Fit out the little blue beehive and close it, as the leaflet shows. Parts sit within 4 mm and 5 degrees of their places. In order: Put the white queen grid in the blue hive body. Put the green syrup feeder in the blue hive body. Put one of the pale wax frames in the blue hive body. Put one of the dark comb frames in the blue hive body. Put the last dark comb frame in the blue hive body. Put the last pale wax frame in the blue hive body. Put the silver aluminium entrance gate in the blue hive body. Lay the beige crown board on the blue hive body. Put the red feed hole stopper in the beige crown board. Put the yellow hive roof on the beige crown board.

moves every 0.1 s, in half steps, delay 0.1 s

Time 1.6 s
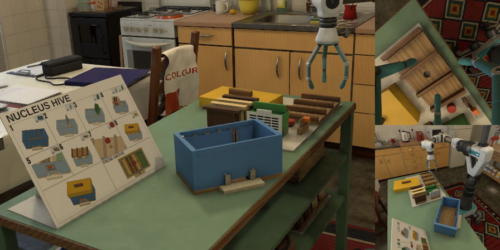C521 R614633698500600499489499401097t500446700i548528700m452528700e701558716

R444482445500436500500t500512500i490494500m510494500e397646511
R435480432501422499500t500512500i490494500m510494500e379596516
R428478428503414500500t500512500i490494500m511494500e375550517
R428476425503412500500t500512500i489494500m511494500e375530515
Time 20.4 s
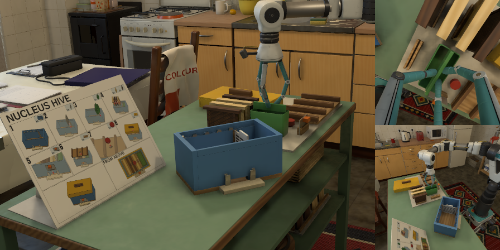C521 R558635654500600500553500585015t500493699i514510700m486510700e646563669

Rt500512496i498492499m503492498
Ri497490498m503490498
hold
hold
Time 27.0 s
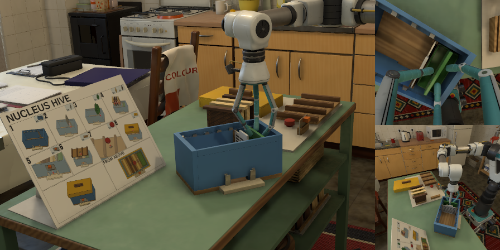C521 R538632590501600501594498533034t500484699i523514700m476514700e605561646

R485474600500474500500
R481494624500470500500
R479502634500466500500
R479502634500466500500
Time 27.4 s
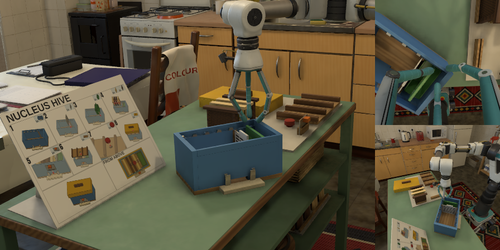C521 R536628606501600501589499546034t500484699i523514700m476514700e610558651

R479502634500464500500
R479502634500466500500
R478502635501466501500
R479502634500466503500
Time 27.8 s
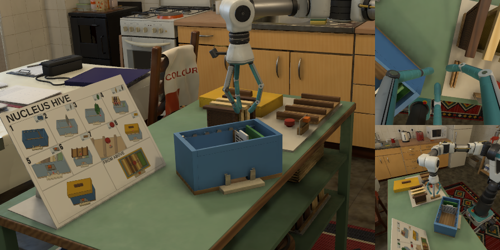C521 R532628629501600500578499562034t500484699i523514700m476514700e616559655

R479502634500464503500
R479502634501464501500
R478500630501466501500
R482500611501470501500
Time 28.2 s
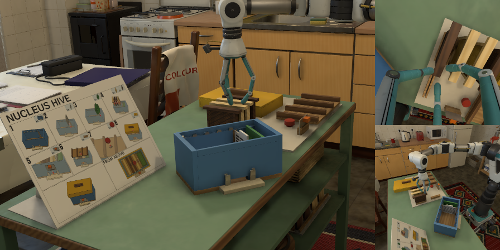C521 R528628652500600500564500577034t500484699i523514700m476514700e618559656

R487500587501476501500
R493500554
hold
hold
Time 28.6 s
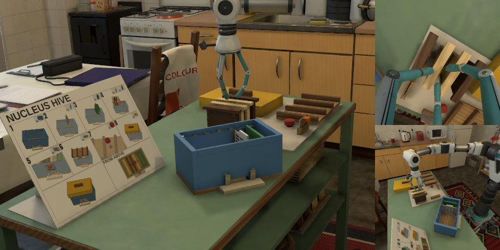C521 R526628666500600500554500584034t500484699i523514700m476514700e615559655

R501500499
hold
hold
R501512496t500491500i498499500m502499500
R501524496
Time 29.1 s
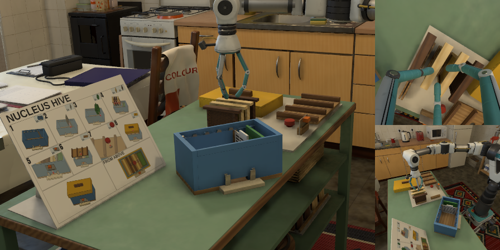C521 R526628666500600500554500584034t500484699i523514700m477513700e615559655

R501536496i499499500
R500540497t500498500
R500534497
R501526496
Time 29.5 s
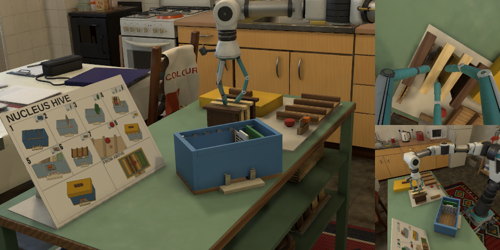C521 R526634666500600500554500584037t500475699i522512699m478513700e615561655

R503514497
R503506497
hold
hold
Rt500507500i490494500m510494500
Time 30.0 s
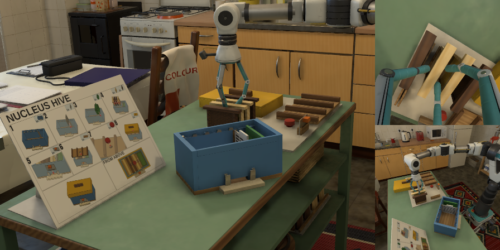C521 R526636666500600500554500584037t500475699i522512699m478513700e615563655

hold
Rt500506500
Rt500509499i491494499m509494498
Rt500513498i490491498m511491497
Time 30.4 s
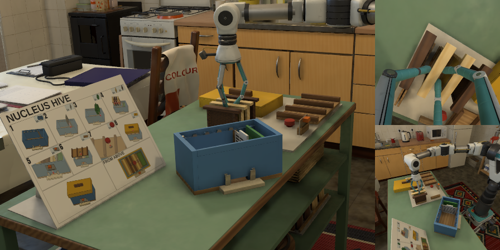C521 R526636666500600500554500584025t500478700i514509700m486510700e615563655

Rt500516496i489489496m511489496
Rt500519495i490487495m509486496
Rt500521493i492485494m507485495
Rt500523492i494484493m505483494
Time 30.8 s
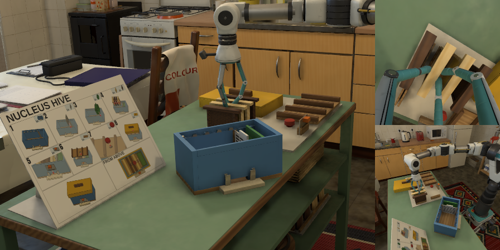C521 R526636666500600500554500584019t500479701i510508700m490508700e615563655

hold
hold
hold
R501466499
R501430496
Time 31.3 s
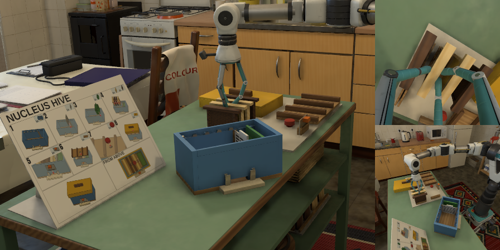C521 R526636666500600500554500584018t500479701i510508699m490508699e615563655

R500390492
R499374482500504500500
R492370463500508500500
R486378442500512500500
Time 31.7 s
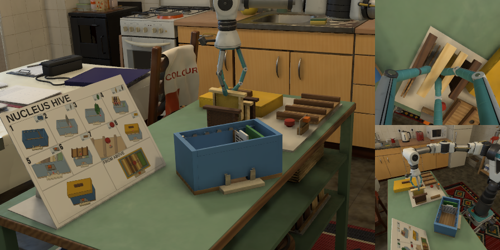C521 R526622666499600500554500584018t500479701i510508698m490508699e615556655

R476398415500516500500
R470424391500520500500e465456464
R466454375500524500500
R463476366499528501500
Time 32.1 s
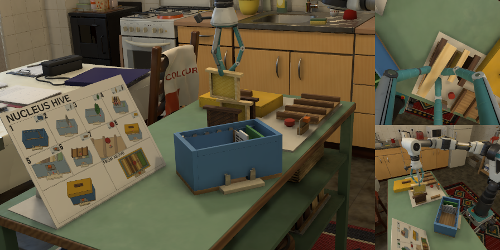C521 R522604654499600500561501579018t500479701i510508698m490508699e611547651

R462492362499528501500
R462502362499528501500
R462506359499528501500
R462508359497528503500
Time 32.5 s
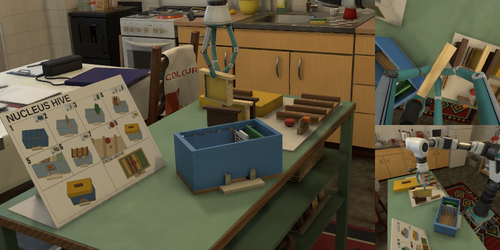C521 R515601632499600500573501569018t500479701i510508698m490508699e604545644

R462506359499528504500
R463506361499528504500
R463506361497528503500
R463506361497528503500
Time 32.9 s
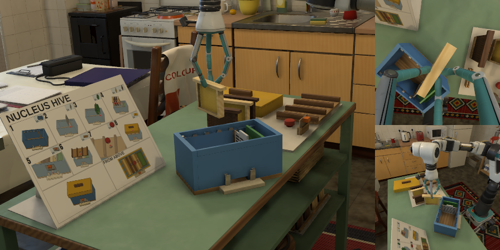C521 R509602609497600500583503556018t500479701i510508698m490508699e595545635

R462508362499528501500
R463508364499528501500
R468506381499524501500
R475504405499520501500
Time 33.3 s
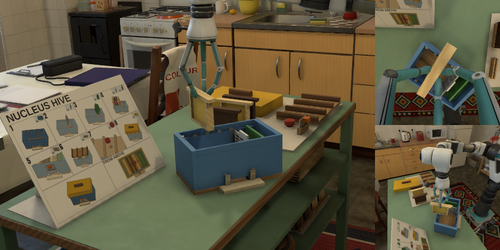C521 R502603587496600499591504542018t500479701i510508698m490508699e586545621

R484504440
R493502470500506503500
hold
hold
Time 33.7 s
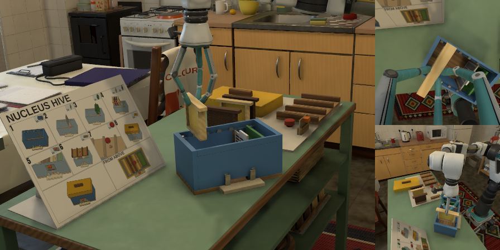C521 R498604574496600499594504534018t500479701i510508698m490508699e582545612

hold
hold
R503506500496500504500
R507510502491500508500
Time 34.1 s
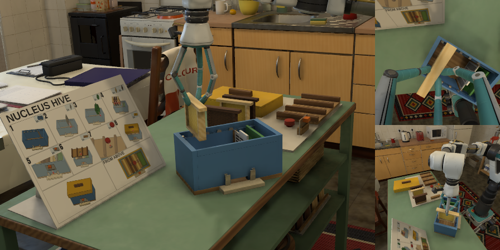C521 R498604574495600499594505534018t500479701i510508698m490508699e582545613

R507512504488498511500
R507512504490498513500
R506516500
R506528497496500504500
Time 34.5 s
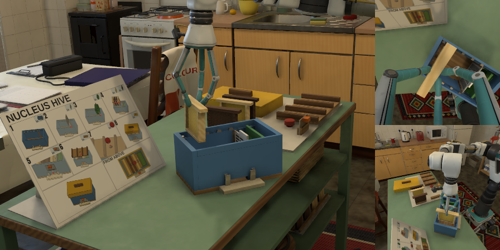C521 R499605575490599494593512534018t500479701i510508698m490508699e585548620

R503554497496500504500
R503580497496500507500
R504594499
R504594499
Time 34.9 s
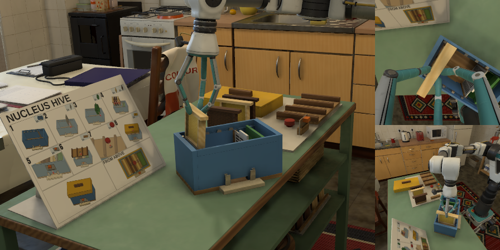C521 R499613575486599491593516534018t500479701i510508698m490508699e587552624

R503578497500500503500
R503560497
R501542499
R501532499
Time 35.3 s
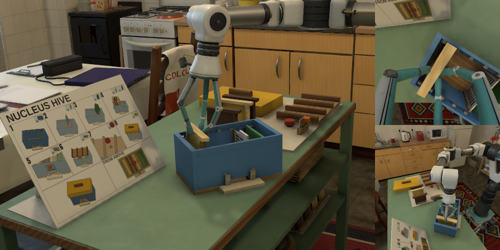C521 R499626575484598490592518533018t500479701i510508698m490508699e588560626

R500526497
R500524497
R501520496
R503518497
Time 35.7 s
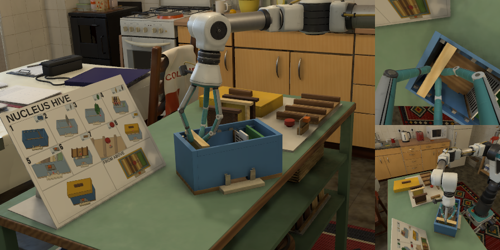C521 R499631575484598490592518533018t500479701i510508698m490508699e588562627

hold
R501508499
Rt500507498i503499502m498499501
Rt500511497i504498504m496499502
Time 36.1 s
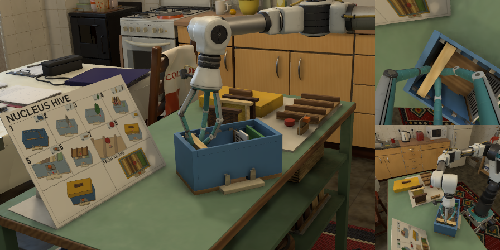C521 R499633575484598490592518533018t500478701i510507698m490507699e588563627

Rt500515495i505497504m495498502
Rt500519494i504495502m496495501
Rt500505497i516504500m486505500
Rt500500497i511502497m488504498
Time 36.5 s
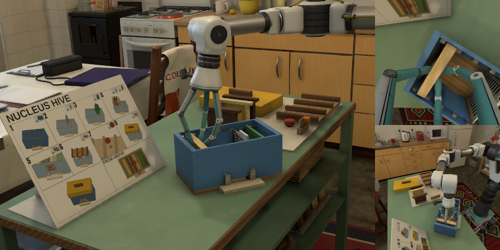C521 R499633575484598490592519533023t500479700i514509703m487509701e588563627

Rt500495499i510503497m490504497
Rt500491501i501503498m499502499
Rt500489503i496502500m504500501
Rt500496503i495500501
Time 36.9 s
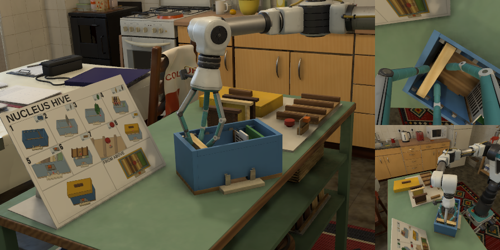C521 R499633575484598490592518533044t500473699i526513700m475514699e588563627

Rt500498504i496499501m504499501
Rt500501503
Rt500503501
Rt500504498
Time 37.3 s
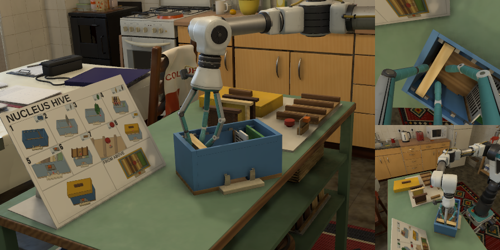C521 R499633575484598490592518533038t500472703i521513701m480513700e588563627

Rt500503497
Rt500501497
Rt500500497
hold
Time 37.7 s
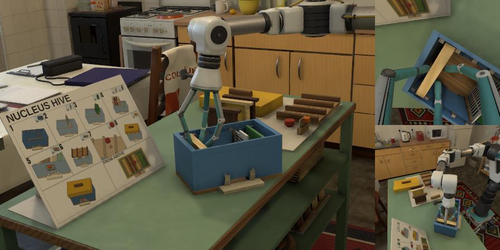C521 R499633575484598490592518533036t500475700i521513701m480513700e588563627

Rt500499499
Rt500499501
Rt500500503
hold
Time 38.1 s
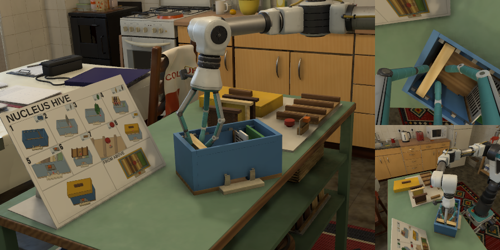C521 R499633575484598490592518533037t500473699i521513701m480513700e588563627

Rt500501500i500500499
R500500497t500501499m499499499
R500496497t500501499
R500470500t500502499
R503444511500496500500t500502499
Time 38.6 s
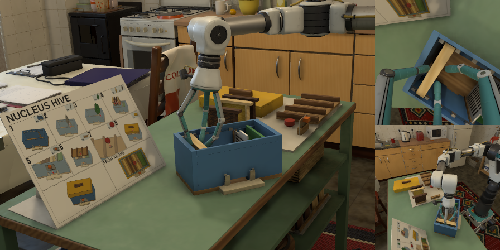C521 R499633575484598490592518533037t500474700i521513700m479512699e588563627

R513438546504490499500
R523454581506482497500i500499500
R530478609507474496500
R532496622509472495500
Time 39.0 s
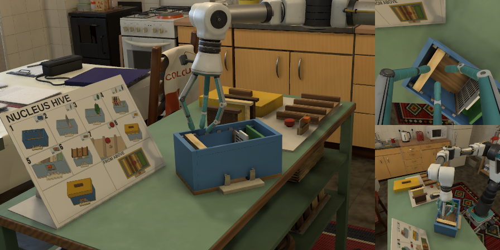C521 R501624583485599491590517540035t500476699i521512700m479512699e590559630

R533506627509470495500
R533510627509470495500
R532510628509470495500
R532510628507470493500
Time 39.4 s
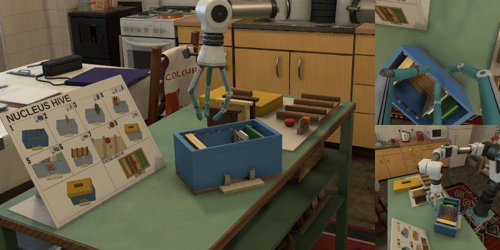C521 R506625605489599494582513555035t500476699i521512700m479512699e597558639

R532510628507470493500
R533510627507470493500
R533510627507470493500
R533508627507470493500
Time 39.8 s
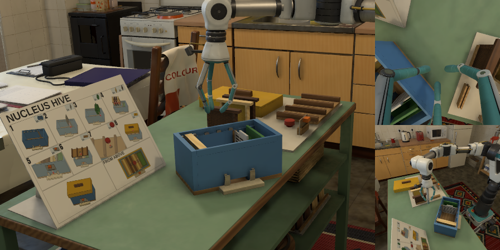C521 R512626627494600496572507569035t500476699i521512700m479512699e604559646

R532508625507470493500
R532508622507470493500
R526508605506474494500
R522506584504480496500
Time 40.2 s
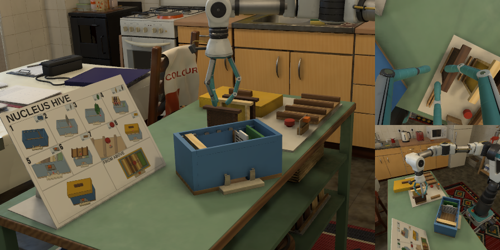C521 R517628648498600498559502580035t500476699i521512700m479512699e608559649

R515504550503488497500
hold
hold
hold
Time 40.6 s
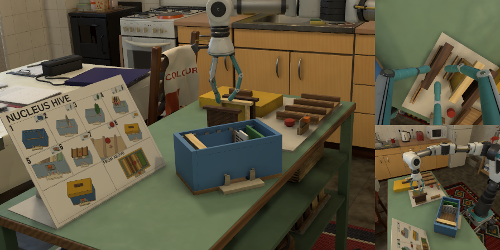C521 R520628657500600499553500584035t500476699i521512700m479512699e609559651

hold
R501512496
R501524496
R501536496
R501538499
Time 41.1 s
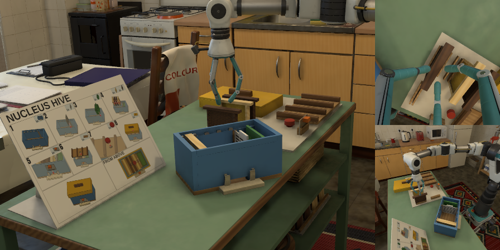C521 R520630657500600500553500584035t500476699i521512700m479512699e609559651

R501534499
R500526497
R501516496
hold
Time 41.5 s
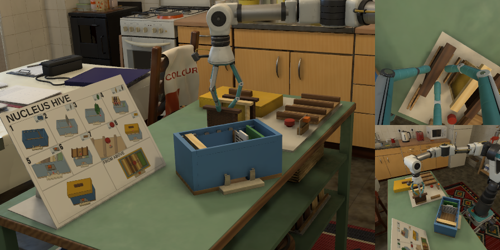C521 R520636657500600500554500584035t500476699i521512700m479512699e609562651

hold
R501500499
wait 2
Rt500506500i491494500m509495500
hold
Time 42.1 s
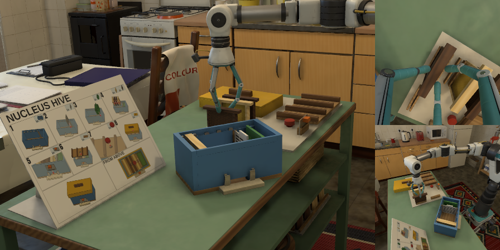C521 R520636657500600500554500584034t500476699i520512700m480512699e609563651

Rt500506500i492495499m508495500
Rt500509499i490493498m509493499
Rt500513499i489491497m510491499
Rt500516497i488488496m511489497
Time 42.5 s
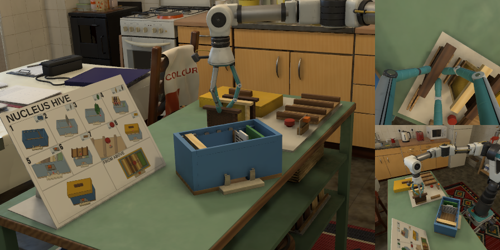C521 R520636657500600500554500584021t500478701i511509700m488509701e609563651

Rt500519496i491487496m509487496
Rt500522493i493485495m507486494
Rt500523492i496484494m503486494
hold
hold
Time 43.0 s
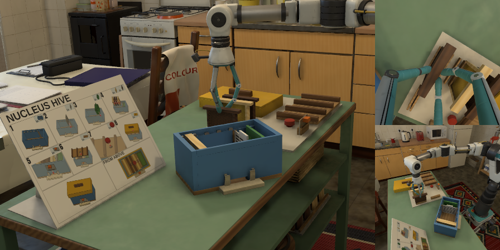C521 R520636657500600500554500584018t500479701i509508699m490508700e609563651

hold
hold
R503468497
R501432496
R500394492
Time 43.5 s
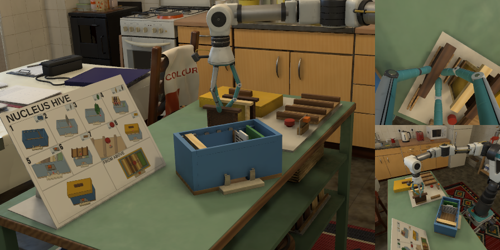C521 R520634657500600500553500585018t500479701i510508699m490508699e609562651

R500376480500504500500
R495376457500510500500
R491384433501516499500
R486408405501520499500
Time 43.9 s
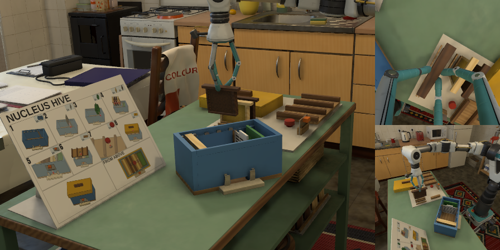C521 R519615653500600499556501583018t500479701i509508699m490508699e609554650

R484432385501526499500
R481460371500530500500
R480476364500532500500e463482461
R480486361500532500500e463486458
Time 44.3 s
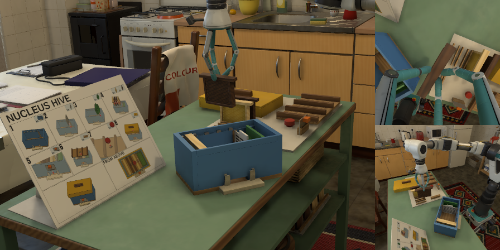C521 R516604635500600500568500574018t500479701i509508699m490508699e605547645

R480492361500532500500e457484453
R479492360500532500500e459490448
R479492360499534501500
R479492360499534501500
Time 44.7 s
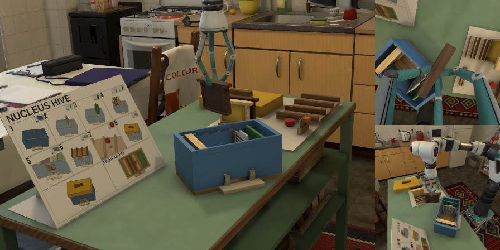C521 R512602613500600501580500560018t500479701i509508699m490508699e598544638

R480492361499534501500
R480492361500532500500
R481496365500530500500
R485510389500526500500
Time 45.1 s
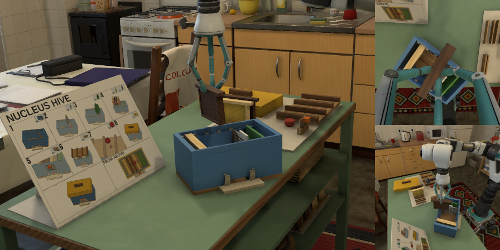C521 R509600590500600500590500543018t500479701i509508699m490508699e590543627

R489522422500518500500
R495524457
R499516482499504501500
R502506493499502501500
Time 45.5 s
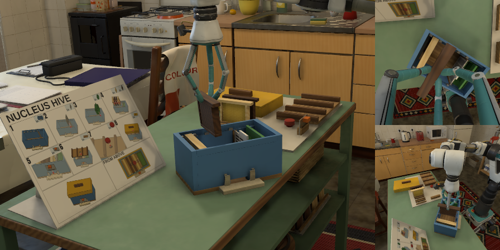C521 R507603577500600500594500534018t500479701i509508699m490508699e585544619

hold
hold
hold
R503504497500500506500
R506508500500500511500
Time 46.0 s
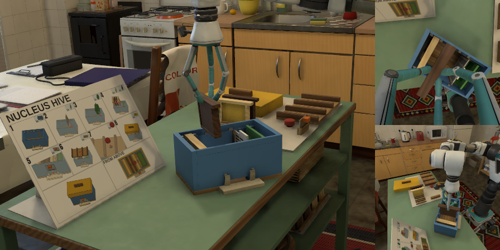C521 R507604577500600500594501533018t500479701i509508699m490508699e585545619

R508510500500500514500
R508512500498500513500
R506516497497500508500
R503528497499500504500
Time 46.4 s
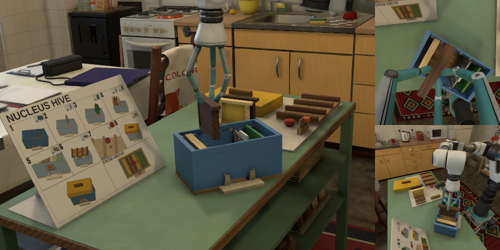C521 R507605577493600499594507534018t500479701i509508699m490508699e588545624

R500552497
R500578497
R500594497
R501596499
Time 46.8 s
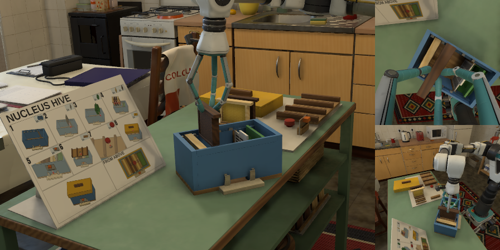C521 R507612577491600499594509534018t500479701i509508699m490508699e588549626

R501580499
R503560497
R501540496
R501532496
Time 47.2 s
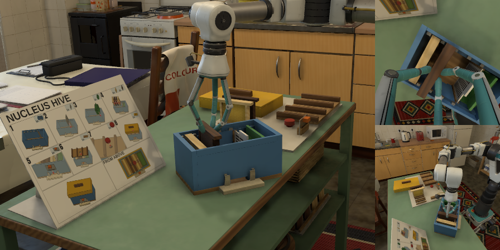C521 R507626577491600499594509533018t500479701i509508699m490508699e588556627

R501524496
R503522497
R501520499
R501520499
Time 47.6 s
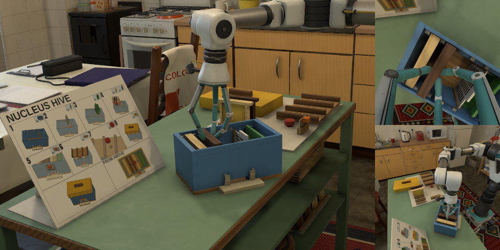C521 R507630577491600499594509533018t500479701i509508699m490508699e588559627

hold
hold
hold
hold
